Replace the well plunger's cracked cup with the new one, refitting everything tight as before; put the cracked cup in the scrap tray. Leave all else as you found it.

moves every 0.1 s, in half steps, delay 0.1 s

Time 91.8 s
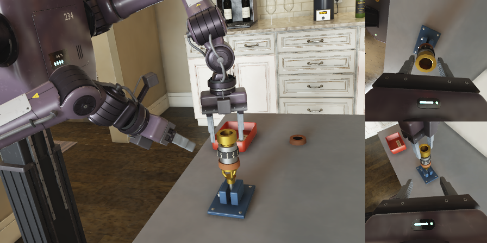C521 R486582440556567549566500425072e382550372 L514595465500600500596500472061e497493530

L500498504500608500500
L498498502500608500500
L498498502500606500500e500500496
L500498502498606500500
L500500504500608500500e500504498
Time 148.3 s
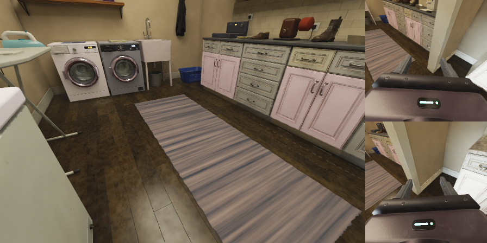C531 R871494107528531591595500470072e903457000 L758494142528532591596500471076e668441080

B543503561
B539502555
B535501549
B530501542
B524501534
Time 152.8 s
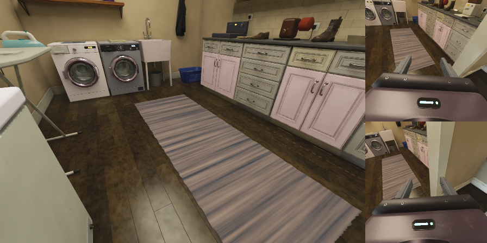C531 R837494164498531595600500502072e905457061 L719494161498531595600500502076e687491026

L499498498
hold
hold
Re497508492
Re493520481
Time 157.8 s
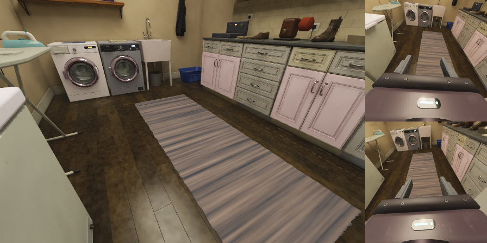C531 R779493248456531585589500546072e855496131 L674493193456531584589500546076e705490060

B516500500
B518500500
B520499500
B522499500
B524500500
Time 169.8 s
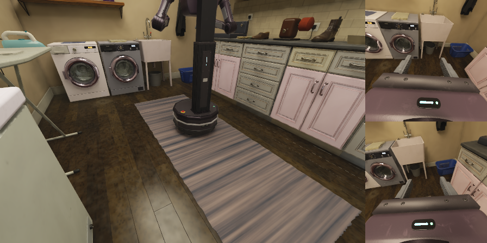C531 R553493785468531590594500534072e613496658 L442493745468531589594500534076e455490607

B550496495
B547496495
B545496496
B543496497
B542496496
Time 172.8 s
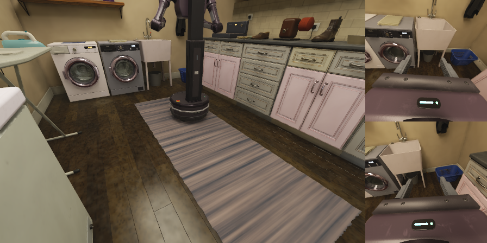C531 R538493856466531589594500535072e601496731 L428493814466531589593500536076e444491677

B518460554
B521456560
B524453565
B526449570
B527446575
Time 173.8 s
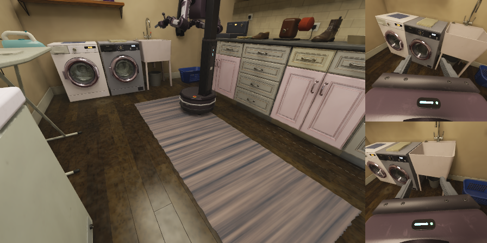C531 R503493894426530561564501577072e614497816 L429492803426530560564501577076e505490691

B528448574
B526450569
B522453564
B520457559
B518462552
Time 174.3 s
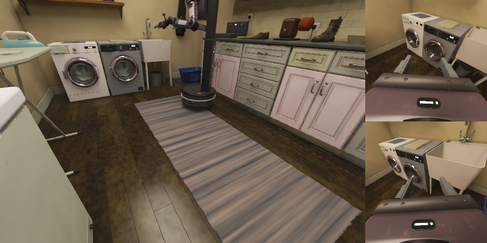C531 R470493905412531536538500593072e600497868 L426493796412531535537500593076e537490714

B515467545
B512473537
B509480528
B507487518
B504494509
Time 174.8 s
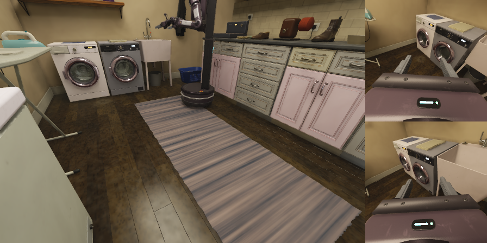C531 R455492905407530522524500597072e589498887 L428493791407531522523500597076e546491727

hold
hold
hold
hold
hold
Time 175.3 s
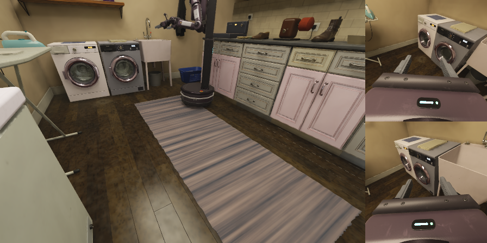C531 R453493906407531522523500597072e587498889 L426493792407531521522500597076e545492729

hold
hold
R494502499 L494502499
R494502495
R489502486498498501500
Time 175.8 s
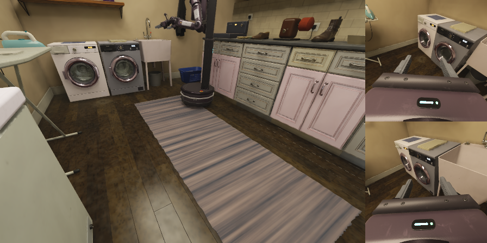C531 R453493906407531522523500597072e587498889 L427493792407531521522500597076e545492729

R480504475494494502500e520490510
R473504462491492502500e514490522 L496506498
R466506450488490501500e507492525
R462508438487486503500e500494530
R462512428488484501500e497494538
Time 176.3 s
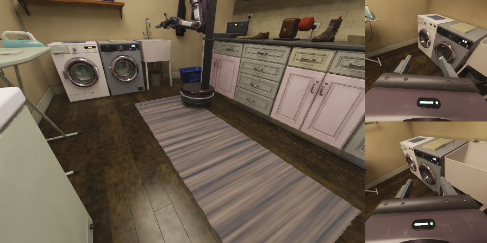C531 R448493898406530514517507598072e583499893 L427493792407531521522500597076e545492729

R463516420487482500500e489492544
R465522416485482497500e484488551
R471530416485482494500e478484557
R476542420488482491500e473480564
R483554429491484489500e469474567
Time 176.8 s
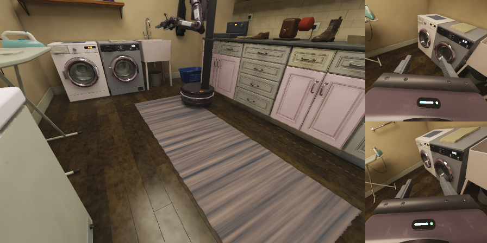C531 R438498874406533493500521598072e568497909 L427493792407531521522500597076e545492729

R490566445495486484500e468466570
R496580465498490481500e466458574
R502590493500496480500e468450576
R507598525504502479500e472444575
R510602558508508478500e475436572
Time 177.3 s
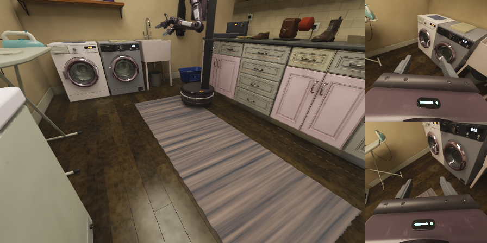C531 R437516864412545484495525597072e557490923 L427493792407531521522500597076e545492729

R513602591511514479500e479428572
R515596627513520480500e487422568
R518584658514526482500e498418562
R525570680513532485500e506416556
R535554698514538489500e514418550
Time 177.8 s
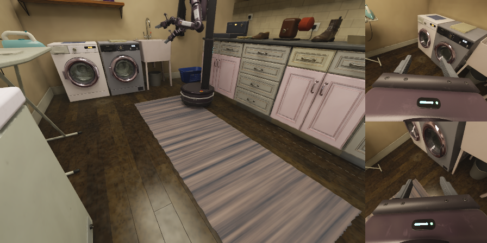C531 R443544898423563506518513598072e548468942 L427493792407531521522500597076e545492729

R545536708515540491500e523420546
R554520711514542495500e531422540
R563504706513544500500e537428532
R573492696512542503500e541432527
R578484682512540503500e544436521
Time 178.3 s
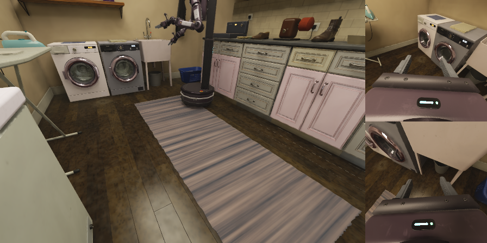C531 R459550956435563543555500583072e552451950 L427493792407531521522500597076e545492729

R583476666511540504500e548444516
R584474648509538505500e550450512
R582474629508532507500e550456509
R578476607508528507500e552460505
R569478586506524508500e548468503
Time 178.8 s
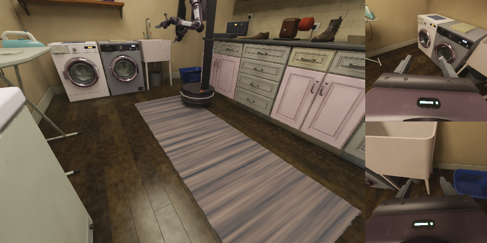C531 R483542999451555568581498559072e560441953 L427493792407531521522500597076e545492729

R557482567505520506500e542474503
R542488548504516505500
R527492532504510502500
R512496516503504500500
R502502506500502500500
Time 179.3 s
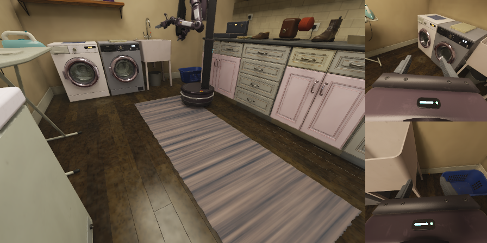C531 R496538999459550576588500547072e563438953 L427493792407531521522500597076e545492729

R498504501
hold
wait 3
R494506499
R493508501
R493506501
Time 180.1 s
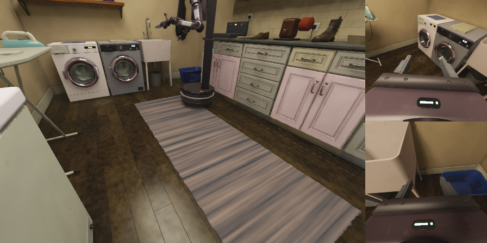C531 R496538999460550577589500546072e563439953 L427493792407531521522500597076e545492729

hold
hold
hold
R496506501 L496508498
R496512501e523498500 L496514498e525496490
R497520500e523506500 L497520500e525506490
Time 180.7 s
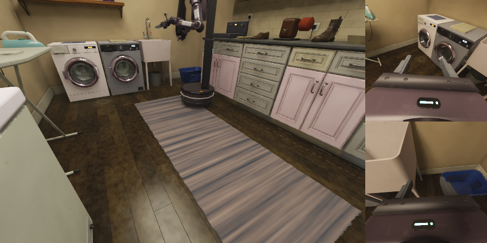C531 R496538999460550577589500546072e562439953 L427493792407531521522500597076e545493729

R497526500e524510499 L496526501e525512490
R497530500e526518500 L494532499e524516489
R498536501e526524500 L496538498e524524489
R497542502e524528499 L496544498e525528490
R496548501e520532500 L496548498e527528489
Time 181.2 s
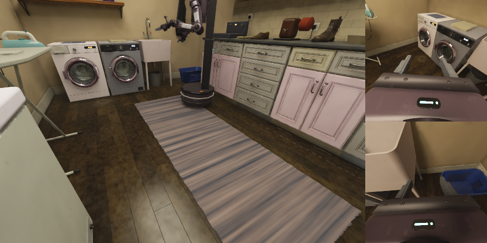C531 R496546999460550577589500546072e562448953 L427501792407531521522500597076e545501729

R497554500e516534501 L496554498e527528489
R497552500e516534501 L496554498e525530490
R497548500e520532500 L496548498e525530490
R497542500e526530500 L497544500e524530492
R498542501e526530500 L497542500e524530492
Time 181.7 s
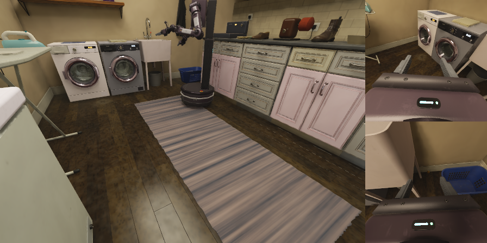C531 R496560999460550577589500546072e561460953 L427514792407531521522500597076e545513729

R498542501e523530500 L496542498e523530490
R497544500e523530500 L496544498e523530490
R496544498e523532500 L496546498e523530490
R497546500e523532500 L497548500e524530492
R498542501e523530500 L497544500e523530490
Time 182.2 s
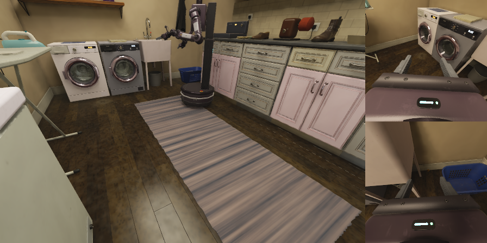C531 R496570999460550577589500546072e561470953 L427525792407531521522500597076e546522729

R498544501e520530500 L496544498e521530491
R497544500e521530501 L496544498e521530491
R497546500e520532500 L496548498e521530491
R497542500e523532500 L497546500e521530491
R497540500e523530500 L497542500e521530491
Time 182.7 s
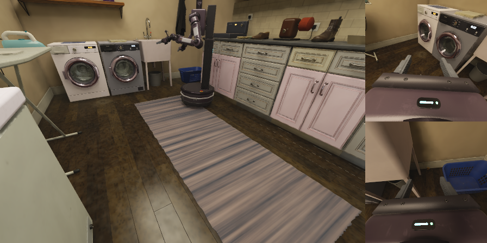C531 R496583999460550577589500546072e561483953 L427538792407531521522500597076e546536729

R498542501e521528501 L496542498e521530491
R498546501e518532501 L496546498e521530491
R497544500e520532500 L497546500e521530491
R497542500e520530500 L497544500e521530491
R498540501e521530501 L496542498e519530493
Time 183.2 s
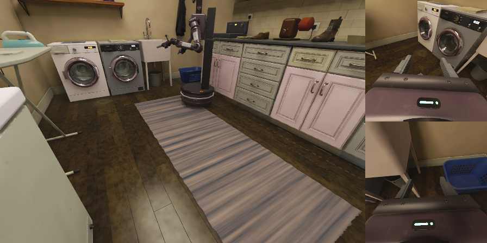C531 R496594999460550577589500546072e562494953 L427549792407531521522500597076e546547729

R497544500e520532500 L496544498e519530493
R497544500e518530501 L497544500e519530493
R497540500e520528500 L497542500e519530493
R497542500e520530500 L497544500e519530493
R498542501e520530500 L496542498e518530491
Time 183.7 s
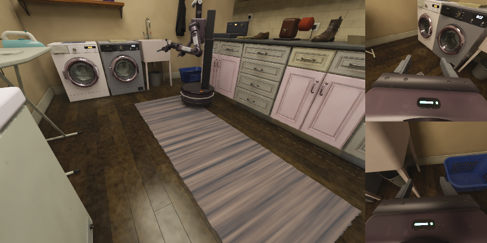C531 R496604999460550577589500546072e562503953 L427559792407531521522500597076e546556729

R498542501e518530501 L496544498e518530491
R497542500e518530501 L497544500e519530493
R497544500e518530501 L499544498e519530493
R498542501e520530500 L499542498e518532491
R498542501e520532500 L497544500e517534492
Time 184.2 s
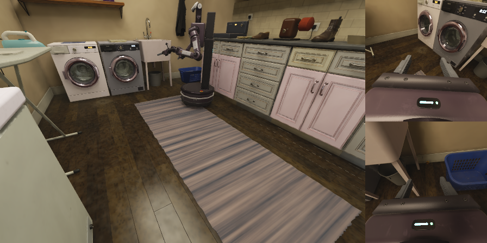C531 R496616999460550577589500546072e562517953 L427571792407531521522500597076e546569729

R497546500e518534501 L497548500e518534494
R497546500e517534499 L496548498e518534494
R497544500e518532501 L496546498e517532492
R500542500e518532501 L497544500e517532492
R498542501e518532501 L497544500e517532492
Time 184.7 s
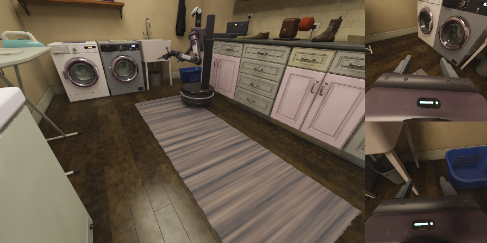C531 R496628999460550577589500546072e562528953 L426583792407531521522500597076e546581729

R498540501e520530500 L497542500e515532493
R497536500e523528500 L497536500e515532493
R497528500e526524500 L497528500e514530492
R500522500e523514500 L499522498e514518492
R500516500e517504499 L499516498e515506493
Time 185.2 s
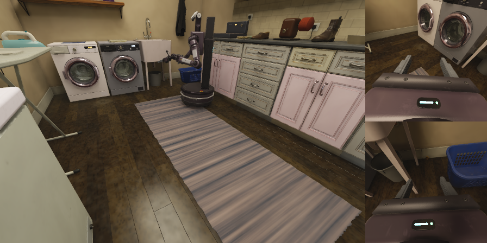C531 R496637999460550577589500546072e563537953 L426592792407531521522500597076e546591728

Re517500499
L497508500
hold
hold
hold
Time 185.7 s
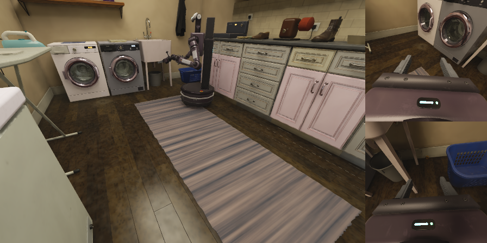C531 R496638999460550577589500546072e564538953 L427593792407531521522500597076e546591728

R497506500 L496508498
R497512500e513498500 L496512498e515500493
R498518501e516506501 L497518500e515508493
R498524501e517514499 L497526500e515514493
R500530500e517520499 L497532500e515520493
R497536500e517526499 L499538498e515528493
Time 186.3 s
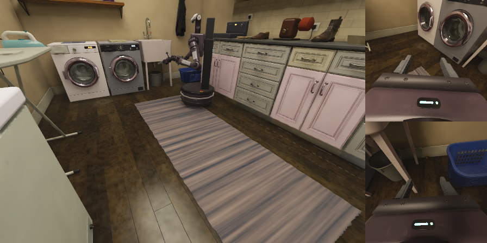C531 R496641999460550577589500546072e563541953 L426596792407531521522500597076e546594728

R497544500e517534499 L499544498e515534493
R499548498e516538501 L497548500e515536493
R500552500e512538499 L497554500e516534495
R498552501e507538499 L497554500e516532495
R498546501e513534500 L497548500e515532493
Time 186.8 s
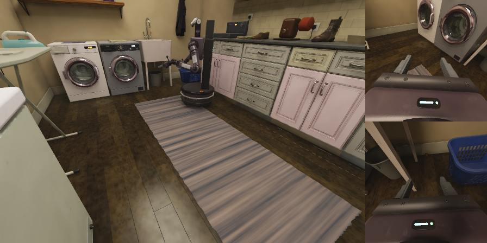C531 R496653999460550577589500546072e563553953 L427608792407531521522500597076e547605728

R497542500e516532501 L497542500e514532495
R497542500e516532501 L499542498e514532495
R498542501e516532501 L499544498e512532493
R498542501e516532501 L496544498e512534493
R500544500e513534500 L497546500e512534496
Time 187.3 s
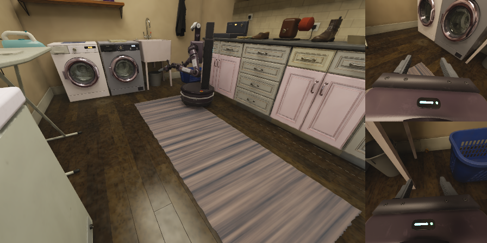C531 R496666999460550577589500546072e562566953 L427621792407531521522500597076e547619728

R499544498e514532499 L497544500e512534496
R498540501e516530501 L497540500e511534494
R498542501e516532501 L499544498e511534494
R497542500e516534501 L499544498e512534493
R499544498e513534500 L497546500e512534496
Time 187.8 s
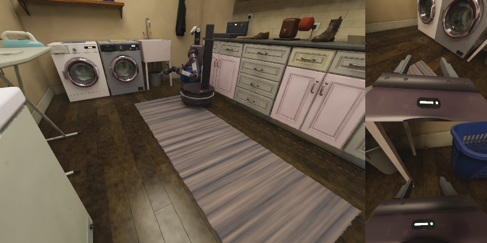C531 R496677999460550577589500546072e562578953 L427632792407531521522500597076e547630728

R500540500e516532501 L497540500e512534496
R498542501e514534499 L497544500e511534494
R498542501e513534500 L499544498e511534494
R500542500e513532500 L499544498e511534494
R500544500e513534500 L497544500e509534495
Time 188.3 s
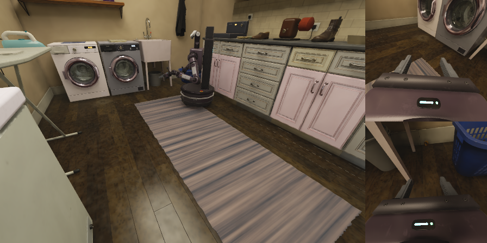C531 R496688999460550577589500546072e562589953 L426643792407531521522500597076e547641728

R498544501e513534500 L498544501e509534495
R497542500e513532500 L500542500e509534495
R497542500e513534500 L499544498e509534495
R500542500e514532499 L497544500e509534495
R500540500e516530501 L497542500e509534495
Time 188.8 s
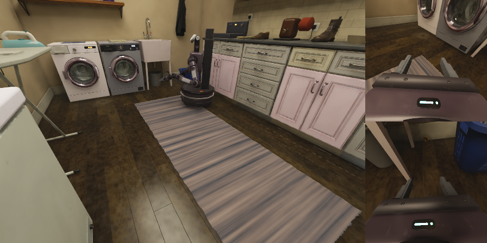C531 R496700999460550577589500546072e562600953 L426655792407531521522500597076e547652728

R498540501e513532500 L499542498e509534495
R498542501e511532501 L499544498e509536495
R500542500e513534500 L498544501e508538497
R500544500e513536500 L498544501e508536497
R500542500e513534500 L499542498e508534497
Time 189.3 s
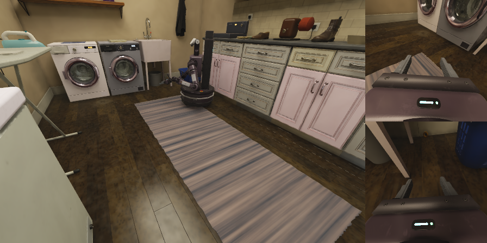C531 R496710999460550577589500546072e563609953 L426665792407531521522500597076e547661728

R497542500e510532500 L499544498e509534495
R498542501e510532500 L497542500e508536497
R500542500e513534500 L497544500e508536497
R500540500e513534500 L500542500e506536495
R500542500e513534500 L500544500e506536495
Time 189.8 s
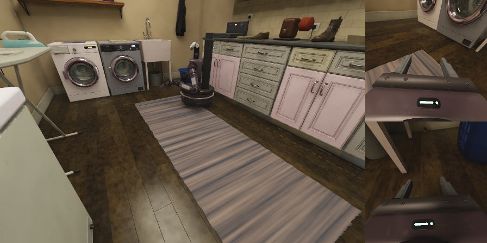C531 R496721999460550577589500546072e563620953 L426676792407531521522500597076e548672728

R498540501e513534500 L499542498e506536495
R500536500e517530499 L499536498e505536496
R500528500e520524500 L498530501e503534498
R500522500e516516501 L498524501e503522498
R498514501e510508500 L499516498e506510498
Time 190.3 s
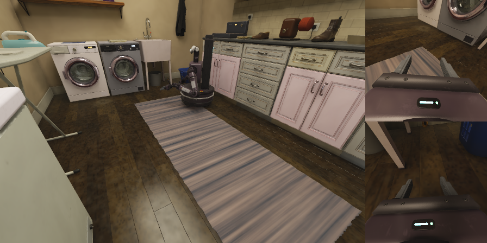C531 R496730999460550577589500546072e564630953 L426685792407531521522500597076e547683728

R498508501 L499510498
hold
hold
hold
B501499500
B503496500
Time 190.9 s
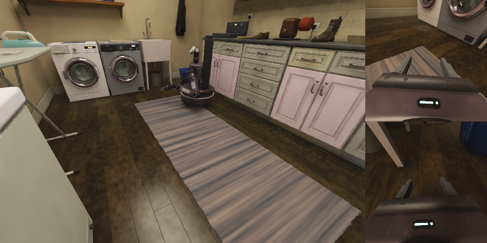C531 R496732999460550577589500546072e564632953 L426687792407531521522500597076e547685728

B507491500
B512485500
B516479500
B520473500
B524469500
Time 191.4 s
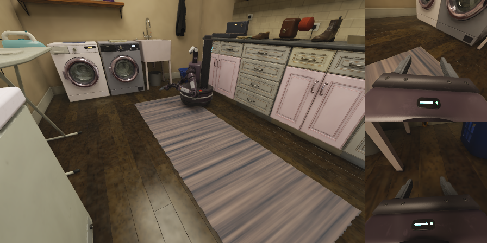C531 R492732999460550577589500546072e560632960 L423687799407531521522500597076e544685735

B527465500
B530461500
B532456500
B535453500
B538451500
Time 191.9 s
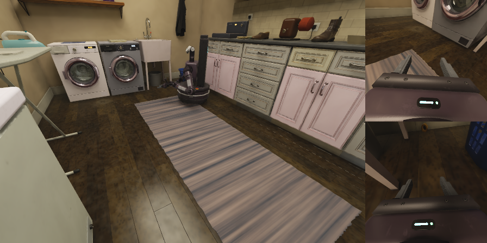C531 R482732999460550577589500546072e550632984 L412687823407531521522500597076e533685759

B540449500
B541447500
B542445500
B543444500
B542445499
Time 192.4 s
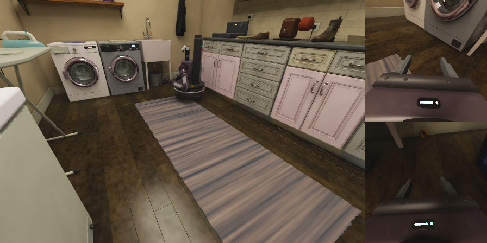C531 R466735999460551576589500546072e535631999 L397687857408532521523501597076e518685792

B542445499
B542445500
B540447500
B539449499
B537452499
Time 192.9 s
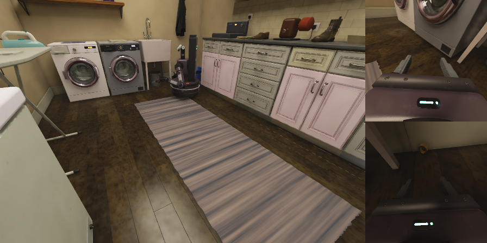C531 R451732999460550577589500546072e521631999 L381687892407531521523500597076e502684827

B535455500
B531459500
B528462500
B525467500
B522472500
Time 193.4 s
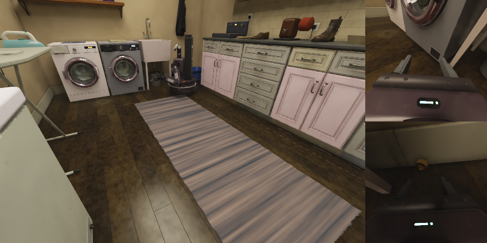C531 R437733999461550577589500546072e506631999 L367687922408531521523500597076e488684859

B518476500
B514481500
B510487500
B506493500
hold
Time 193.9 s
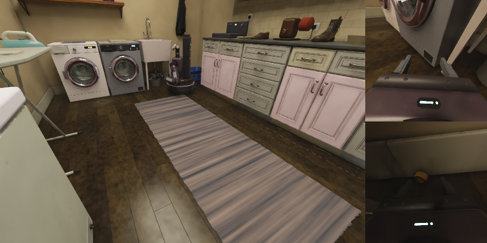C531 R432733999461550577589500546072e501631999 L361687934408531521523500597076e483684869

hold
R494504502497506500492
R487514503494512499500
R477522503493518498500
R474526505491524495500
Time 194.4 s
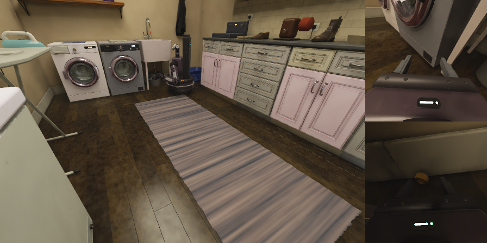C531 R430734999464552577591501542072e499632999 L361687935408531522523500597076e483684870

R471528505489528496500
R474526505489526496500
R478520502492522496500
R487514500493516498500
R493506501496508498500
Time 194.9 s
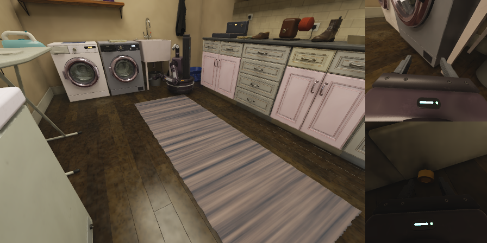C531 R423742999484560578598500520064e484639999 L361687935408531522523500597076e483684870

hold
hold
hold
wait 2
R503494500
R503492500
